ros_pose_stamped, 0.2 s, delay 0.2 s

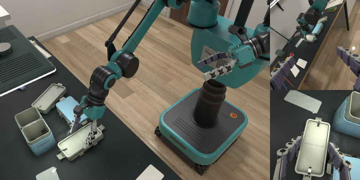R 884 -64 42, 53 1 -85, 4 -100 2, 77. L 484 134 269, 70 -52 -50, -71 -61 -35, 116. Camera 1043 426 757, -47 -53 -70, -75 66 0
right_pose: {position: {x: 0.8836, y: -0.0637, z: 0.0422}, orientation: {x: 0.961, y: 0.023, z: 0.277, w: 0.002}}
right_gripper: {position: 0.0771}
left_pose: {position: {x: 0.4843, y: 0.1340, z: 0.2694}, orientation: {x: 0.748, y: -0.435, z: 0.498, w: 0.057}}
left_gripper: {position: 0.1160}

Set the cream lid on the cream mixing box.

right_pose: {position: {x: 0.8828, y: -0.0614, z: 0.0395}, orientation: {x: 0.960, y: 0.020, z: 0.279, w: -0.007}}
right_gripper: {position: 0.0660}
